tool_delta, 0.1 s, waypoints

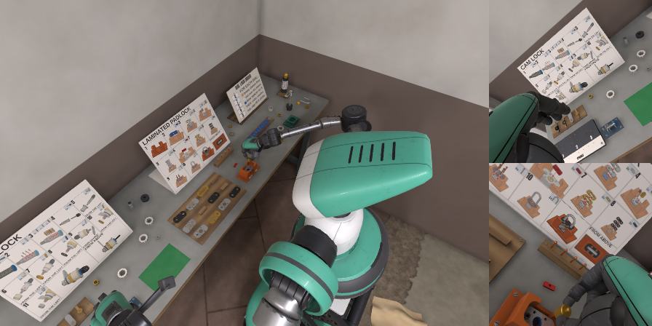R 19 1016 872, -2 100 4, -82 -4 57, 3, tips 15 34 125, 15 60 126, 7 44 67, -10 41 60, -22 40 54. L -273 746 151, 0 100 0, 82 0 -57, 96, tips 15 12 123, 21 -106 124, 4 -106 125, -13 -107 122, -28 -104 102. Base. Camera 1127, 0 77 64, 100 0 0

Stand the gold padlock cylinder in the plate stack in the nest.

R497504503502501500497t501509497i501491498m500500500r500500501l501499501 L502495501499500500500
